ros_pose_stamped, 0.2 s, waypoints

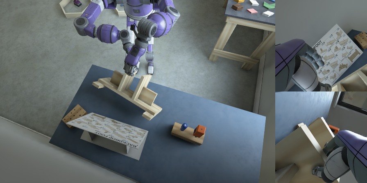R 616 30 221, 90 -27 -34, 24 96 -13, 12, tips 20 33 124, 21 61 125, 6 58 126, -12 56 121. L 705 76 404, 10 -5 -99, -87 48 -11, 44, tips 15 -17 124, 21 -76 125, 4 -76 125, -12 -77 121. Base. Camera 1184 223 1194, -40 -12 -91, -12 99 -8
right_pose: {position: {x: 0.6162, y: 0.0300, z: 0.2213}, orientation: {x: 0.063, y: 0.817, z: -0.121, w: 0.561}}
right_gripper: {position: 0.0119}
right_thumb: {thumb_x: 0.0198, thumb_y: 0.0327, thumb_z: 0.1236}
right_index: {index_x: 0.0213, index_y: 0.0609, index_z: 0.1251}
right_middle: {middle_x: 0.0057, middle_y: 0.0582, middle_z: 0.1257}
right_ring: {ring_x: -0.0117, ring_y: 0.0558, ring_z: 0.1214}
left_pose: {position: {x: 0.7054, y: 0.0757, z: 0.4044}, orientation: {x: -0.506, y: 0.861, z: -0.047, w: 0.029}}
left_gripper: {position: 0.0444}
left_thumb: {thumb_x: 0.0152, thumb_y: -0.0170, thumb_z: 0.1244}
left_index: {index_x: 0.0212, index_y: -0.0765, index_z: 0.1255}
left_middle: {middle_x: 0.0043, middle_y: -0.0764, middle_z: 0.1251}
left_ring: {ring_x: -0.0123, ring_y: -0.0768, ring_z: 0.1215}
base: {forward: 0.0000, left: 0.0000, turn_left: 0.000}

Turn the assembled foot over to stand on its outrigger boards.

right_pose: {position: {x: 0.6435, y: 0.0235, z: 0.2189}, orientation: {x: 0.063, y: 0.861, z: -0.103, w: 0.493}}
right_gripper: {position: 0.0000}
right_thumb: {thumb_x: 0.0168, thumb_y: 0.0717, thumb_z: 0.1026}
right_index: {index_x: 0.0197, index_y: 0.0360, index_z: 0.1139}
right_middle: {middle_x: 0.0053, middle_y: 0.0438, middle_z: 0.1180}
right_ring: {ring_x: -0.0117, ring_y: 0.0498, ring_z: 0.1185}
left_pose: {position: {x: 0.7051, y: 0.0763, z: 0.4045}, orientation: {x: -0.507, y: 0.860, z: -0.048, w: 0.030}}
left_thumb: {thumb_x: 0.0153, thumb_y: -0.0168, thumb_z: 0.1245}
left_index: {index_x: 0.0214, index_y: -0.0765, index_z: 0.1257}
left_middle: {middle_x: 0.0044, middle_y: -0.0764, middle_z: 0.1250}
left_ring: {ring_x: -0.0123, ring_y: -0.0769, ring_z: 0.1215}
base: {forward: 0.0000, left: 0.0001, turn_left: 0.000}
